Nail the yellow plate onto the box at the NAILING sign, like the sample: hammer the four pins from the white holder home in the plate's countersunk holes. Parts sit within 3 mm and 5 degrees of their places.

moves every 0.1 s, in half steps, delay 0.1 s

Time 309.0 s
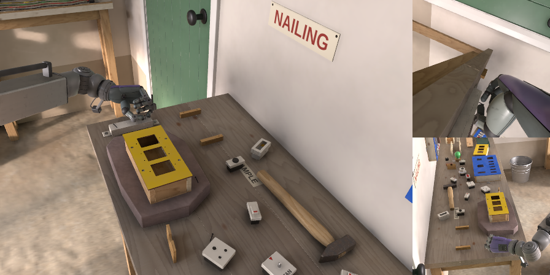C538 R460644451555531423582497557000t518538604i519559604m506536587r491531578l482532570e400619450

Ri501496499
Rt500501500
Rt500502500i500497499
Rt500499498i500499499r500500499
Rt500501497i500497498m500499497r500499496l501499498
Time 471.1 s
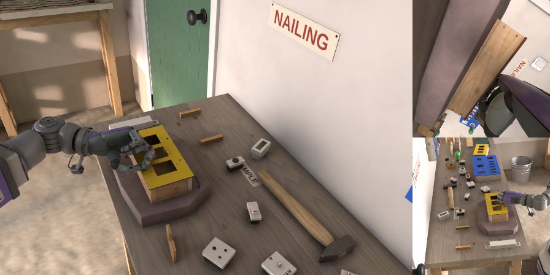C538 R471627378568514428573493568000t518543602i521552602m504546615r492530573l483528565e405617372

Rm500490492
Rm499511506
Rm499509505
Rm499510506
Rm498510504
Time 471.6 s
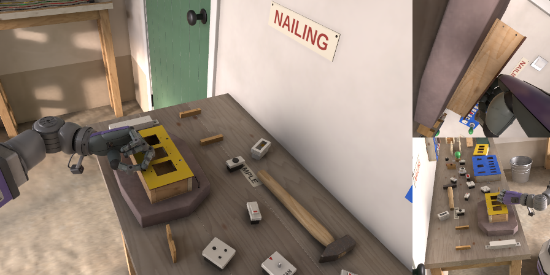C538 R471626378568514428573493568000t518542602i521552602m505550616r492530573l483528565e405617372

Rm499510503
Rm500509503
Rm500509502
Rm500509502
Rm500509501
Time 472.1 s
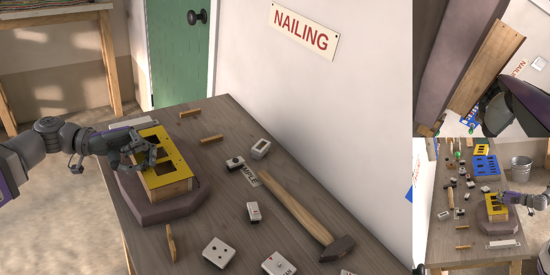C538 R471626378568514428573493568000t518542602i521552602m503562621r492530573l483528565e405617372

Rm500509501
Rm500509500
Rm499509500
Rm499510500
Rt499502499i500498498m500506500
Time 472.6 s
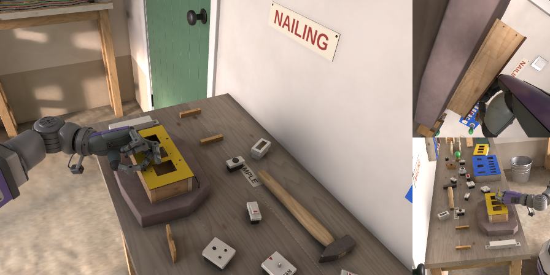C538 R471626378568514428573493568007t518542602i521552602m503577622r492530573l483528565e405617372

Rt499500500i500500499m500498500r500500499
Rt499497501i500505501m502475491r500500502l500501501
Rt499495501i500506501
Rt500494502i500506502m501481490r499501502
Rt500492501i499506501m501483488r499501502l500501501
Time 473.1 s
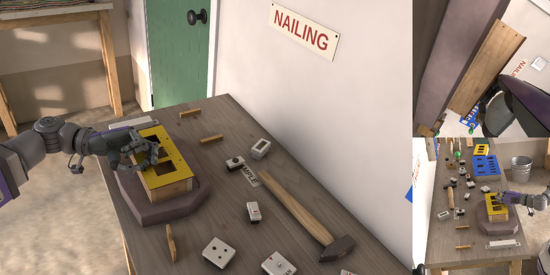C538 R471626378568514428573493568004t517540603i520556603m504563616r492530574l483529566e405617372

Rt501495501m501482482r499501502l500501501
Rt500498500r500501502l500501502
Rt500501500i499500500m501491487
Rm501494489r500500501l500501502
Rt500501500i499499501m501497494
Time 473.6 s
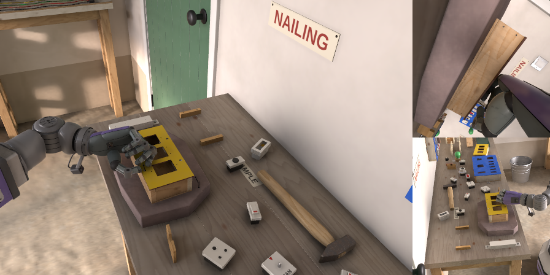C538 R471626378568514428573493568002t517534604i519562604m505541596r492531577l482530568e405617372

R499496497t501501500m500498495l500501501
R499494497m500499497l500501501
R499490497m500499498l500501501
R501484498
R501474498l500501501
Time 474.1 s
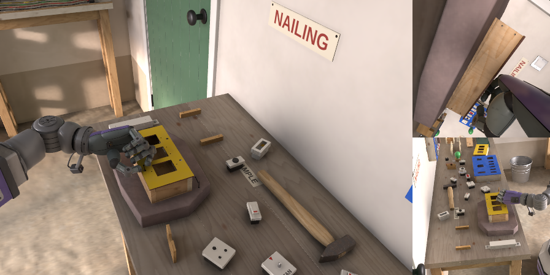C538 R471626378568514428573493568000t518535604i518561605m506537587r491531578l482531569e405616372

R501464498l500501501
R499460497
R499460497
R499466497
R500474500
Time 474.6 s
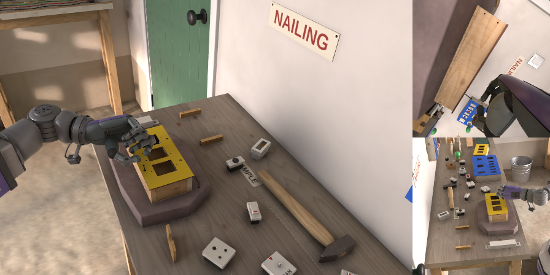C538 R471618378568515428573493568000t518536604i518561605m506537587r491531578l482532570e405610372

R500486500
hold
hold
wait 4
R499494497
R499484497e500486500
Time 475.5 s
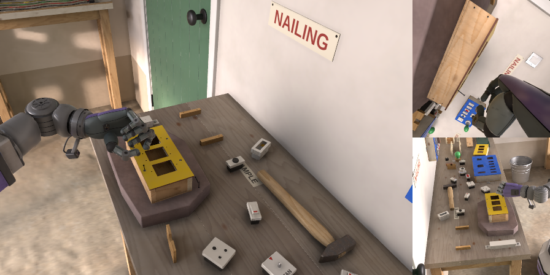C538 R471614378568514428573493568000t518536604i518561605m506537587r491531578l482532570e405607372

R499468497e501472503
R501454498e502456501
R501444498e502448501
R501446498e500448500
R499450497e500452500
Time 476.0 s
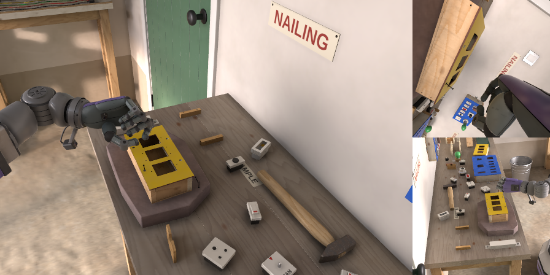C538 R471606378568514428573493568000t518536604i518561605m506537587r491531578l482532570e405599372

R499450497e500452500
R499448497e501452503
R499454497e500456500
R501456498e501458503
R501458498e502458501
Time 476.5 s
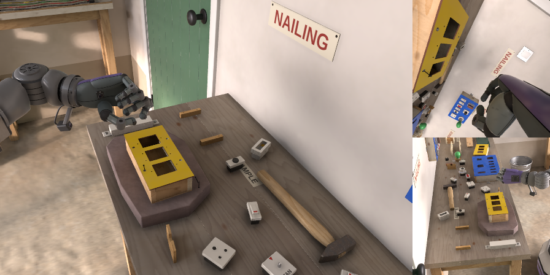C538 R471594378568514428573493568000t518536604i518561605m506537587r491531578l482532570e405587372

R501464498e501464503
R499478497e500478500
hold
R499498497
hold
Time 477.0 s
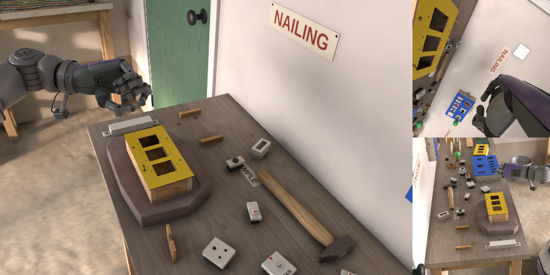C538 R471587378568514428573493568000t518536604i518561605m506537587r491531578l482532570e405580372

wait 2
Rt500498502i500502503m500500501
Rt500490509i498512511m499505509r499501506l500501502
Rt501474516i499527515m498521527r498513527l499504514
Rt499464516i502537511m497549534r496543542l494527532
Rt498466509i504530504m498560525r498560536l491556530
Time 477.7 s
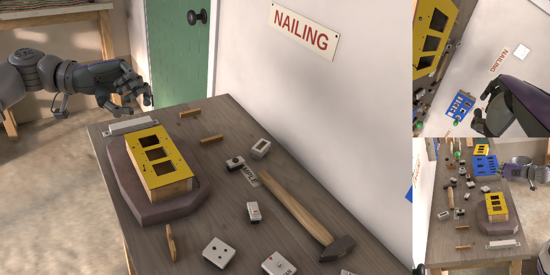C538 R471587378568514428573493568017t518526613i517573616m505542598r490533587l482533574e405580372

Rt498478502i504514500m500547510r499557516l491562514
Rt499489499i502506498m501525500r500531501l494541499
Rt498496499r500517496l499517494
Rt499500500i501500500m500501500l500505498
R507498497505500503500t499505500i500496501m500496500r499502498l501498501
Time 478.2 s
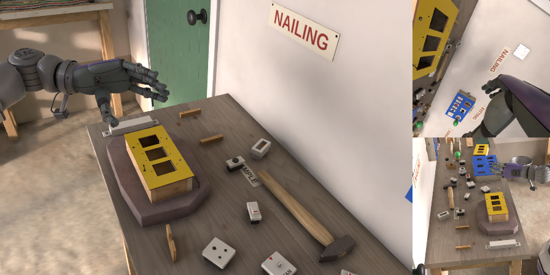C538 R471587378568514428573493568093t516491622i521603619m504604623r488599621l471597601e405580372

R517500497511502509500t500508500i500492502m500492500r500495499l501495503
R530500494519504515500t500511500i499492502m500490500r500491500l501494503
R540502493526504519500t500511500m500489500r500490500l500494503
R546500492531504523500t500511500i500494501m500489500r500489500l500493503
R549502491531504525500t500511500i500493501m500489500r500489500l500491503
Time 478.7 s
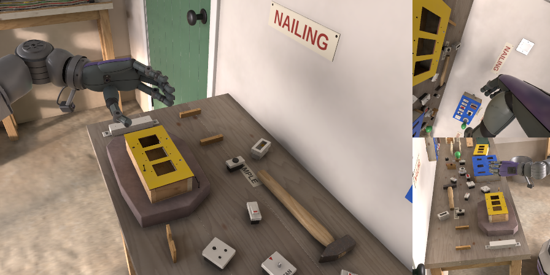C538 R476588377565528429575492565077t515502622i521594622m504593623r488595619l472592603e411575372

R549502491533504526500t500509500i500490501m500495500r500495500l500496501
R549502491531502525500i500491501m500495500r500495500l500496501
R550500490532502524500t500498500m500499500r500496500
R550502490532504524500t500509499i500490500m500495499
R550502490532504524500t500497500i500499500m500498500
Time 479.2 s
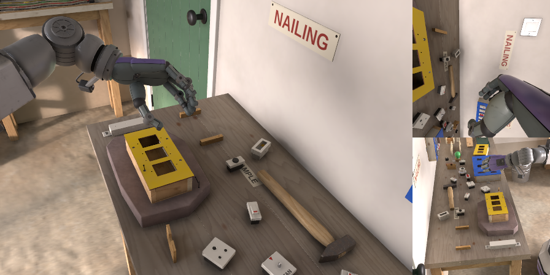C538 R488590376553559439579492561054t515513622i521582623m504583623r488583619l472583606e425565368

R548504489531504525500t499500500
R551504488531504525500t500498500
R553506489533504526500
R555508489532504524500
R559512486532504524500
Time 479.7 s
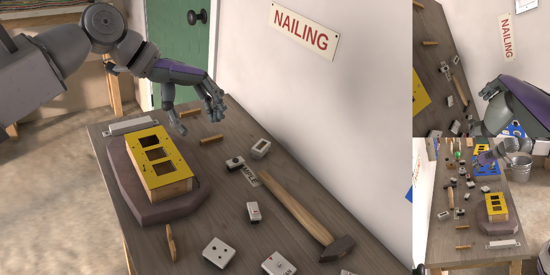C538 R500592375535583457583494555052t515514622i521581623m504581623r488582619l472583606e443557361

R569522486531504523500
R582532485531504523500
R592548484527504520500
R596560484522502517500
R598568486518502512500
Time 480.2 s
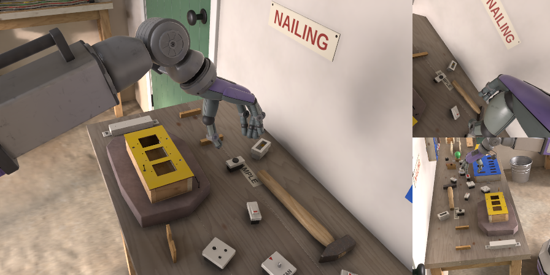C538 R517600373516597480586497551051t515515622i521581623m504581623r488582619l472583606e467557352

R598570486515502510500
R596570484513502509500
R598572486513502509500
R593570487513502509500
R587564488512502508500
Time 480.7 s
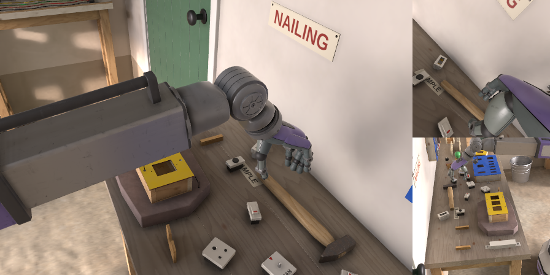C538 R542618370505600493587499550051t515515622i521581623m504581623r488582619l472583606e494570346

R569550490508500505500
R546532492507500504500
R523516494
R507504497
hold
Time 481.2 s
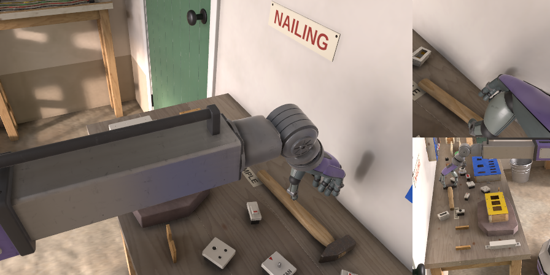C538 R557629368499600500587501549051t515515622i521581623m504581623r488582619l472583606e511580342

R498498499
hold
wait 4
R497496501
hold
hold
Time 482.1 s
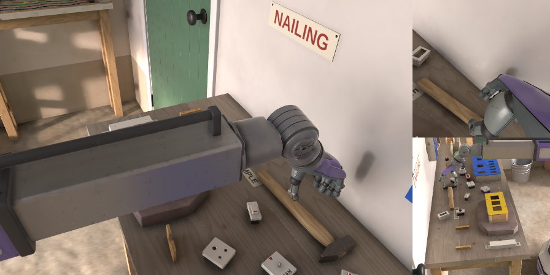C538 R557629368500600500587500549051t515515622i521581623m504581623r488582619l472583606e511580342

hold
R499506497
R501518496
R503536492
R504550491
R504556491500498500500
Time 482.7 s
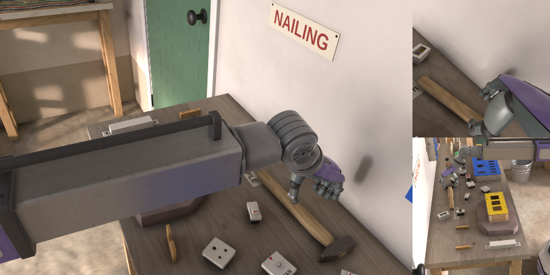C538 R557633368500600500587500549051t515515622i521581623m504581623r488582619l472583606e511583342

R502550494
R501540496
R499532497
R499526497
R498520499
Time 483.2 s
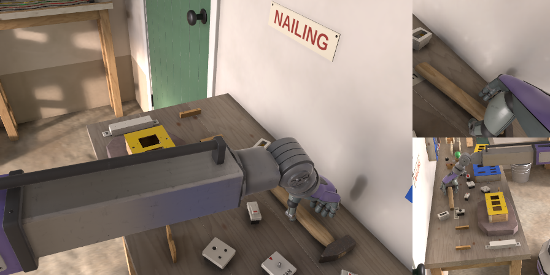C538 R558645367500600500587500550051t515515622i521581623m504581623r488582619l472583606e512594341

R498508499
hold
R498498499
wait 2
Rt500502500i500497500m500496500r500497500l500501500
Rt500504500i500496500m500495500r500495500l500499500
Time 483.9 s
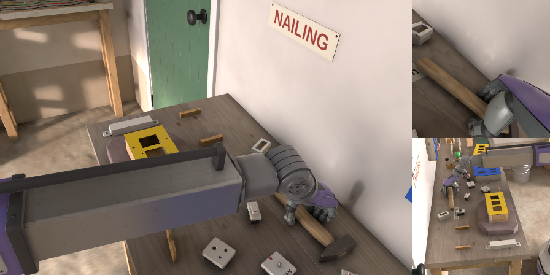C538 R558648367500600500587500550051t515515622i521581623m504581623r488582619l472583606e512596341

Ri500496500m500495500r500495500
Ri500496500m500495500r500495500l500498501
Ri500495500m500495500r500495500l500501500
Rt500501500i500494500m500495500r500495500l501500500
Rt500502500i500494500m500495500r500495500l501497501
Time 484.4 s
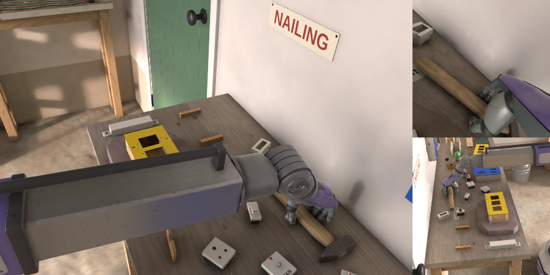C538 R558648367500600500587500550040t515519622i521574623m504573623r488574619l472582606e512596341

Rt500504500i500494500m500495500r500495500
Ri500494500m500495500r500495500
Rt499504500i500494500m500495500r500495500l500496501
Rt499504500i500494499m500494500r500495500l500495501
Rt500504500i500493499m500494500r500497500
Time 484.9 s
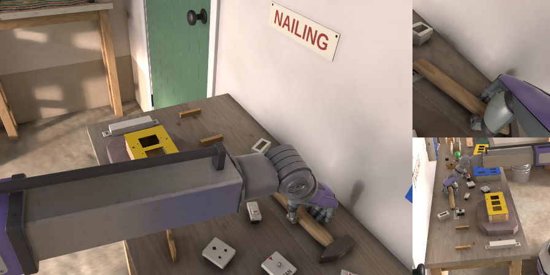C538 R558648367500600500587500550029t515522622i521566623m504566623r488567620l473577607e512596341

Rt500499500i500499500m500494500r500500499l500495500
Rt501513497i500495499m500497499r500497499l500493500
Rt503526492i500488497m500495497r500496499l500491500
Rt504535486i499483495m500492496l500490500
Ri499483495m500491496r500496499l500492500
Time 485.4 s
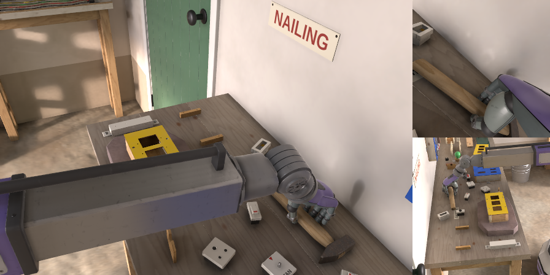C538 R558648367500600500587500550025t515524622i521563623m504564623r488565619l473567608e512596341

Ri499481494m500489496r500495499l500494500
hold
Ri499480494
hold
hold
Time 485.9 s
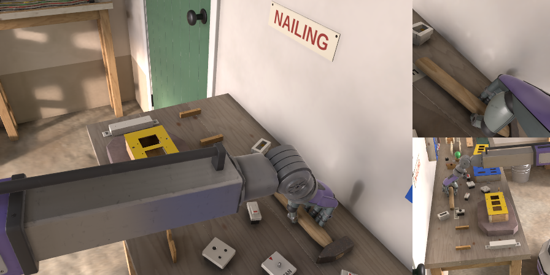C538 R558648367500600500587500550023t516525622i521564623m504563623r487564619l472560608e512596341

Rt502532487r501495498l500498500
hold
hold
Rt501532486r500496499l501501500
hold
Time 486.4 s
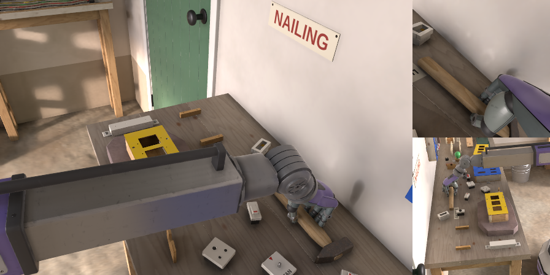C538 R558648367500600500587500550023t517525622i520564623m504563623r488564619l472559608e512596341

hold
Rt500532486r501497499l500499500
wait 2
R499490497508500503500
R501480496516500508500
R502470494524500514500
R503464492531500518500
R502460494533500519500t499532487
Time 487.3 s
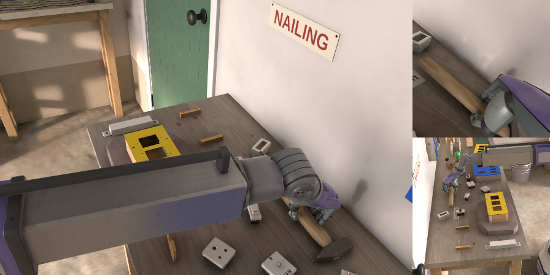C538 R558645367495599509587500549023t516525622i520564623m504563623r488564619l473559608e514595337

R502460494535500520500
R501464496535500520500
R501468496535500520500
R499470497535500520500
R499470497535500520500
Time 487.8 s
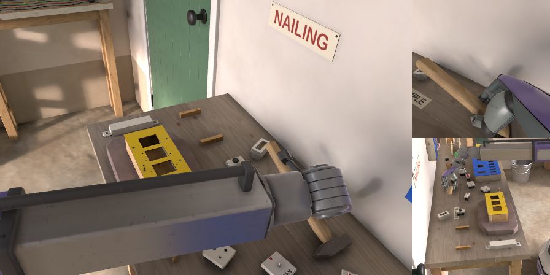C538 R558636367479590537587500549024t515525622i520563623m504563623r488564619l473559608e522592325

R499472497535500520500
R499472497535500520500
R498474499535500520500
R496476502536500519500
R495478504536500519500
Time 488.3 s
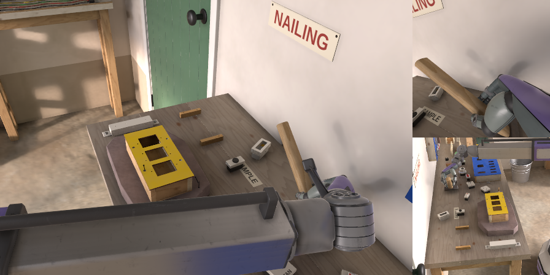C538 R558629367465571561587500550024t515525622i520563623m504563623r488565619l473559608e528595316

R494480506535500520500
R493482507535500520500
R495482508535500520500
R495482508535500520500
R493486510535500520500
